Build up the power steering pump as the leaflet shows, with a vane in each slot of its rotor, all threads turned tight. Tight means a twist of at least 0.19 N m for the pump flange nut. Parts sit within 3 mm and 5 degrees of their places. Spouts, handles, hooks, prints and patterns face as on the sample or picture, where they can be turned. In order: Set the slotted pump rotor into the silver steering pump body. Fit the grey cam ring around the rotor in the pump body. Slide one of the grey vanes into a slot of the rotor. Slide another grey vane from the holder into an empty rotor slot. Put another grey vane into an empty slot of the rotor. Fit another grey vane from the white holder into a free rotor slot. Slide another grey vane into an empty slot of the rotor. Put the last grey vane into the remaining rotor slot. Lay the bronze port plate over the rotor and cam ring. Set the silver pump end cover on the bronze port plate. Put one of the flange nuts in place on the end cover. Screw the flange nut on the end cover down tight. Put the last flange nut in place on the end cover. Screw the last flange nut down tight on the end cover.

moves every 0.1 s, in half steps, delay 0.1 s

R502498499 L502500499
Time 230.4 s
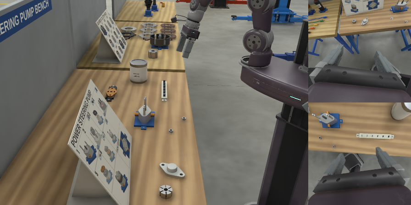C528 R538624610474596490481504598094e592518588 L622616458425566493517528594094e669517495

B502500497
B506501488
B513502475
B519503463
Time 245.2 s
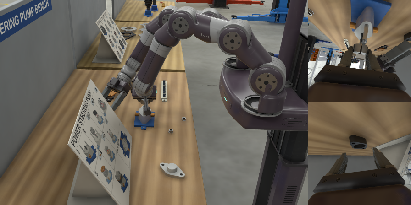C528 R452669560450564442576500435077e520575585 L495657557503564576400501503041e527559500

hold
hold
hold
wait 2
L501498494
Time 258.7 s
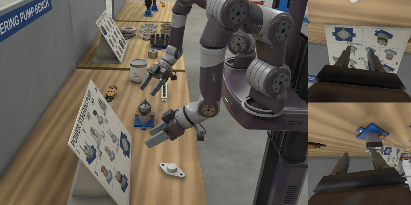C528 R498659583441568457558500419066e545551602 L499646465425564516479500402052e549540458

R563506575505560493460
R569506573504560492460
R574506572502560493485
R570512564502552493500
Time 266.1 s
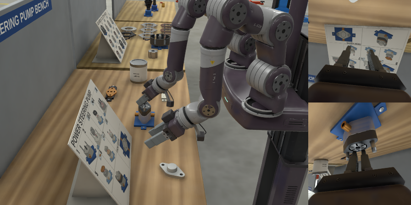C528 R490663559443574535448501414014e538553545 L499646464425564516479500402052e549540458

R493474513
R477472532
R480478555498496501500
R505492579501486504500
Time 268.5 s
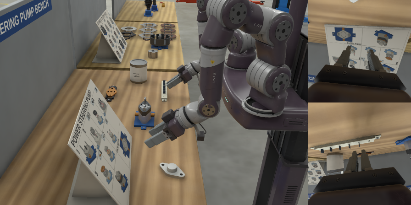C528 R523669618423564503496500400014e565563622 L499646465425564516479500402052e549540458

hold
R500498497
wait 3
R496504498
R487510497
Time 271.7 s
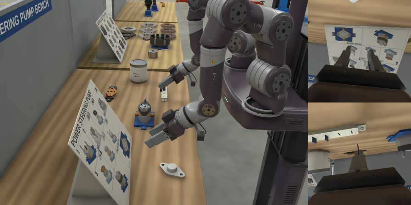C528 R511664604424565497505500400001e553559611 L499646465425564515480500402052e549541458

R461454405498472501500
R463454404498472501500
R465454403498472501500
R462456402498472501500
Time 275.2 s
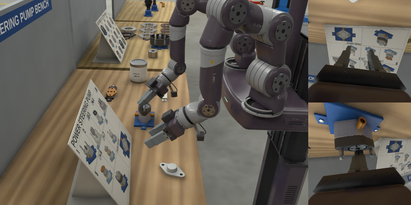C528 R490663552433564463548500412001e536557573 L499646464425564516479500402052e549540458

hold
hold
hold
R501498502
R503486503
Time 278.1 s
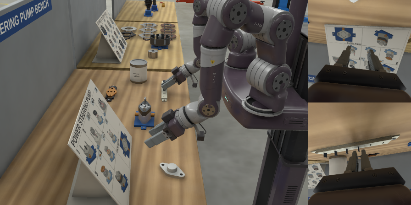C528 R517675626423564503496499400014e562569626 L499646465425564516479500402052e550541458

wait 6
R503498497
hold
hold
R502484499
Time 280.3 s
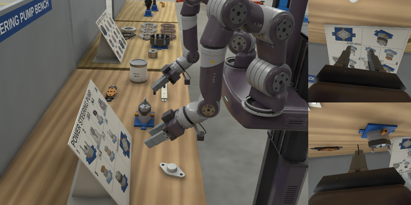C528 R503656577428565474534500406001e546551595 L499646465425564515480500402052e550541458

R476472398498476501500
R480490418498484501500
R486512445498492501500
R494524471
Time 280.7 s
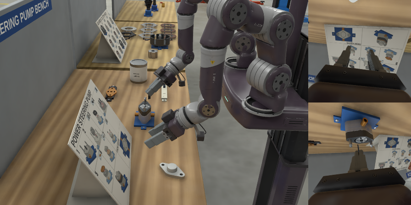C528 R498653558432564464547500412001e543547580 L499646464425564516479500402052e550541458

R501524492
R503514500
hold
hold
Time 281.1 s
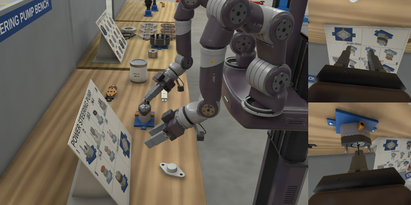C528 R497657556433564463548500412001e540551577 L499646465425564516479500402052e550540458

hold
R501500502
R500504500502500499500
R500508500
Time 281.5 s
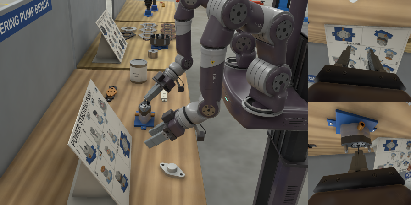C528 R497658556433564463548500412001e540551577 L499646464425564516479500402052e550541458

R500508500
R501508502
R503510500
R503510500
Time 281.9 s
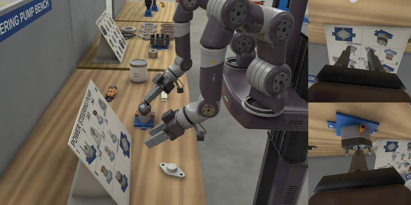C528 R497660556433565464548500412001e539553577 L499646464425564516479500402052e550541458

R503510500
R501510502
R501506502
hold
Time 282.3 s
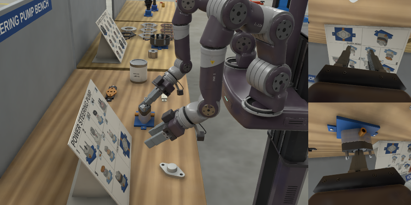C528 R497663556433565464548500412001e537556577 L499646464425564516479500402052e550541458

hold
R503498500502500499513
hold
hold
hold
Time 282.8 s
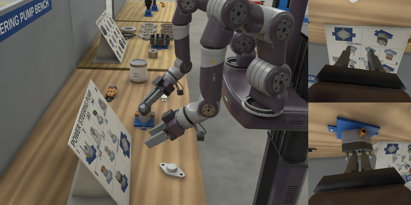C528 R497663556433565464548501412014e537556577 L499646464425564516479500402052e550541458

R503496500
R503486500
R503472503
R505458516498502501500
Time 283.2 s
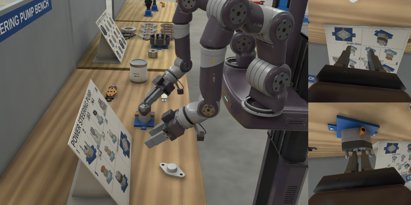C528 R497661556433565464548501412014e538555577 L499646465425564516479500402052e550541458

R512454534498506501500
R522474565500514500500
R529498590500518500500
R531512598500520500500
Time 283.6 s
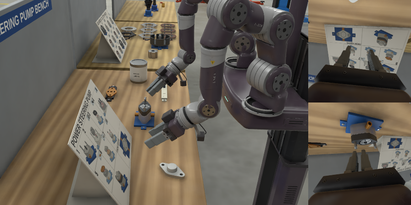C528 R501654566431565469541500409014e544547582 L499646464425564516479500402052e550541458

R532516600500522500500
R534518599500522500500
R534518599500522500500
R535518600500522500500
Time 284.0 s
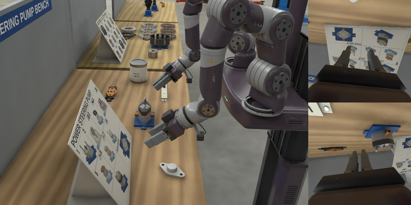C528 R507657588426564479527500404014e549550598 L499646465425564516479500402052e550541458

R535518600502522499500
R535518600502524499500
R534518599501524502500
R534518599501522502500
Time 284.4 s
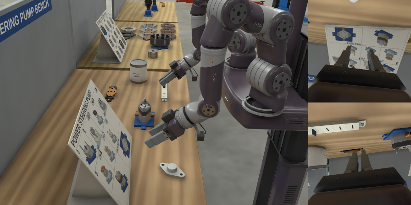C528 R514661609424564492511499401014e558554613 L499646465425564516479500402052e550541458

R534520599502520499500
R531522596502516499500
R523528582502512499500
R503540552
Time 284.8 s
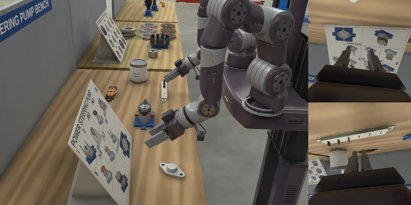C528 R521666630423564502498500400014e567559624 L499646465425564516479500402052e550541458

R484546521
R478534505
R484520500
R493508498
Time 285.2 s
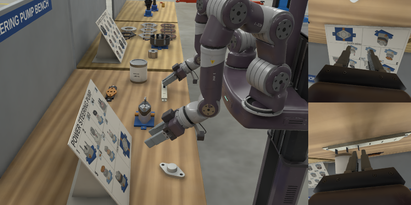C528 R518674635424565503496500400014e566567629 L499646465425564516479500402052e550541458

hold
hold
R502498499500502500486
hold
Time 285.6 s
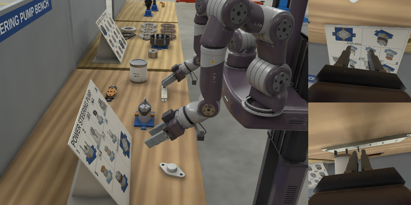C528 R517675635424565503496500400014e565569628 L499646465425564516479500402052e550541458

R502498499
hold
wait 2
R502486499
R502470496
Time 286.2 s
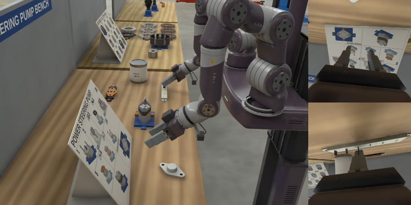C528 R517675635424565504495500400001e564569628 L499646465425564516479500402052e550541458

R496454480
R491438461501504502500
R487428443500510503500
R483426431498516501500
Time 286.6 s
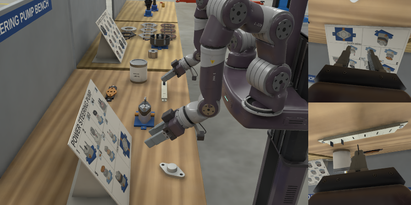C528 R516666631424565505494501400001e564559623 L499646465425564515479500402052e550541458

R480436421500518500500
R478450412500516500500
R477468405498518501500
R477482402498518501500
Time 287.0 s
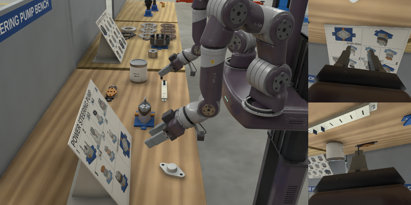C528 R512652614425565515481501402001e558546604 L499646465425564515480500402052e550541458

R478492400498518501500
R478498400498518501500
R478498400500516500500
R478498400500516500500
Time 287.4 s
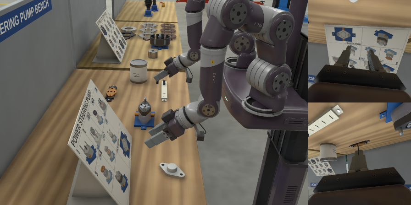C528 R507650593428565525467500406001e549544578 L499646465425564515480500402052e550540458

R479498401498518501500
R480500400498518501500
R480500400500516500500
R481502404499514498500
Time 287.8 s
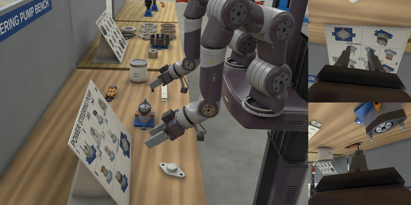C528 R501650571432564535454500411001e547544553 L499646464425564515480500402052e550540458

R486516426
R490532449498504501500
R495532478
R500526497
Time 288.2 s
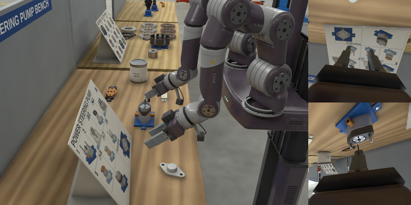C528 R497654554435564540448500415001e547549538 L499646464425564516479500402052e550540458

R503514503499498498500
hold
hold
hold
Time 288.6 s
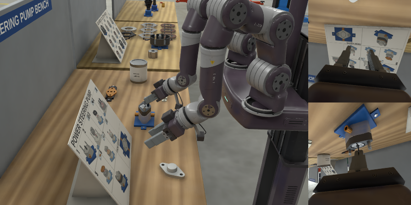C528 R497658554435565540448500415001e545552537 L499646464425564516479500402052e550540458

hold
hold
R503498503
hold
R503498503
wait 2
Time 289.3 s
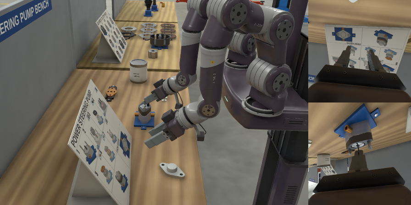C528 R497657554435565540448500414001e545552537 L499646464425564516479500402052e550541458

R503502503
R501506507
R501506507500498500500
R501508504
R503510503
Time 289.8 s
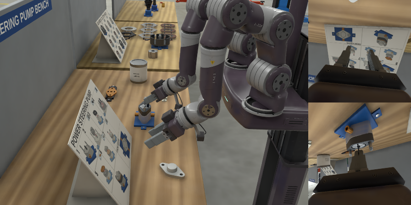C528 R497659555435565539449500414001e544553538 L499646464425564516479500402052e550541458

R504510502
R503510500
R501510502
R501508502
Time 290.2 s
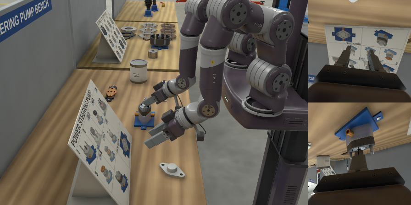C528 R497661555435565539449501414001e543555537 L499646464425564516479500402052e550541458

R501504502
hold
hold
R503500503500500500513
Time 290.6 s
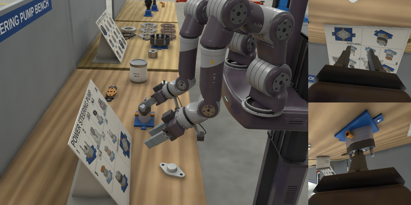C528 R497663555435565539449500414001e543557537 L499646464425564516479500402052e550541458

hold
hold
hold
R503496500
R504486502
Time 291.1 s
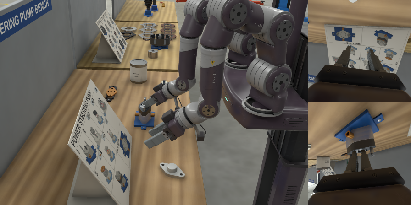C528 R497663555435565539449501414014e543557537 L499646464425564516479500402052e550541458

R506476511500502500500
R514468533500508500500
R523464556500516500500
R529462574500522500500
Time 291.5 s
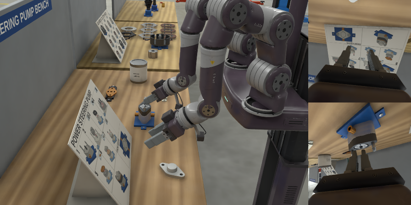C528 R498658558436565541447501415014e544552539 L499646464425564516479500402052e550541458

R533462579500526500500
R532466574501526502500
R526472561501520502500
R519480539500512500500
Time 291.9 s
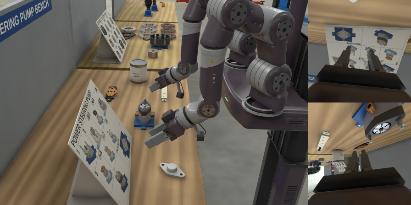C528 R504650573444565551433500426014e547544548 L499646464425564516479500402052e550541458

R512488521
R506494511
hold
hold
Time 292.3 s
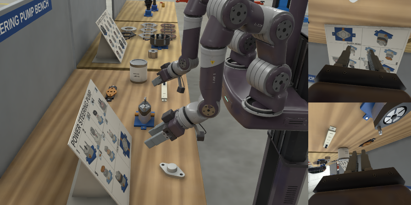C528 R507648579446565554429500429014e548542551 L499646464425564516479500402052e550541458

hold
hold
B500497500
B501486501
B503473502
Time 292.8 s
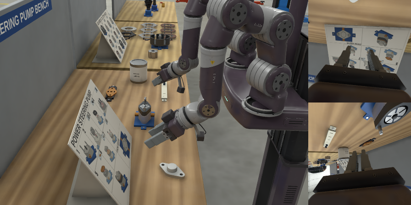C528 R507647579446565554429500429014e548542552 L499646465425564516479500402052e550541458

B504465503
B503468503
B502481501
hold
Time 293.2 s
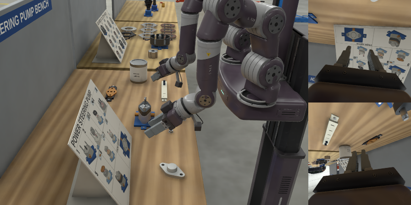C528 R505648595446566553430500429014e547542565 L499646480425564515480499402052e549540472

hold
hold
hold
R501502514500502500500
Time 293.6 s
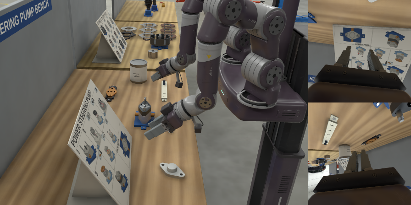C528 R505647591446565554430501429014e547542565 L499647477425564515480500402052e549541472

hold
hold
hold
hold
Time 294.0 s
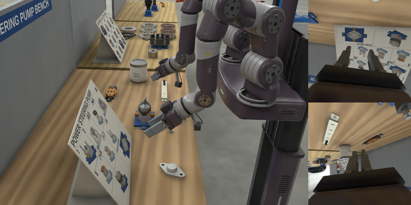C528 R505648594446565554429501429014e546542565 L499646479425564515480500402052e549541472

R508494509
R513492528500496500500
R520486550500488500500
R527478568501480502500
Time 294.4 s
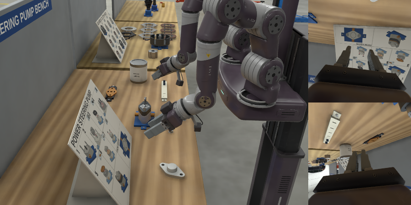C528 R507647597445565553431501427014e547541568 L499646478425564515480500402052e549541472

R533474582503474503500
R538472588501468502500
R538472588501466502500
R537476586503466503500
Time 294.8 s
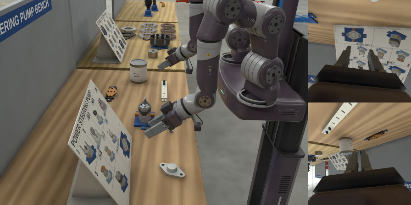C528 R514641614435564540448500414014e555536587 L499646479425564515480500402052e549541472

R539490587501464502500
R540510584501464502500
R535540575501466502500
R529566561501466502500
